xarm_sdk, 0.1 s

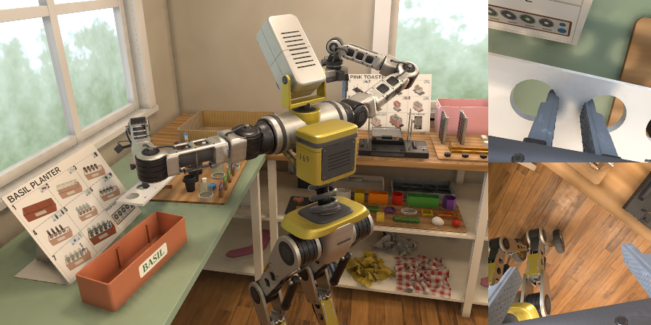R 281 -349 1117, 0 0 -100, 0 -100 0, 110. L 342 455 945, 0 0 -100, 65 -76 0, 24. Base. Camera -1021 865 1583, 79 -47 -39, -53 -85 -6
right.set_servo_cartesian([281.1, -349.4, 1116.6, -179.9, 0.0, 0.0])
right.set_gripper_position(850)
left.set_servo_cartesian([341.8, 455.5, 945.4, 179.9, -0.1, 40.5])
left.set_gripper_position(185)
base.move(0.0, 0.0, 0.0)

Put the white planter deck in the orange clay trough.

right.set_servo_cartesian([281.0, -349.5, 1116.5, -179.9, 0.0, 0.0])
left.set_servo_cartesian([293.6, 484.0, 945.4, 180.4, 0.2, 39.5])
left.set_gripper_position(0)
